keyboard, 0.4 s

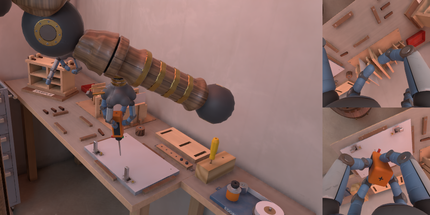R -115 574 1095, 2 99 16, 41 -15 90, 33, tips 0 -25 176, 32 -8 179, 14 28 177, -19 8 175. L -419 530 1525, 8 95 30, -84 -11 54, 18, tips 0 19 163, 146 0 158, 0 -19 163, -145 0 159. Base. Camera 822, 4 41 91, 99 -10 0

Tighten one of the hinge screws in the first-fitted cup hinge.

R> a54 r2 w59 k3 e17 j3 x16 index -2 2 -3 middle -3 1 1 ring -2 -1 5
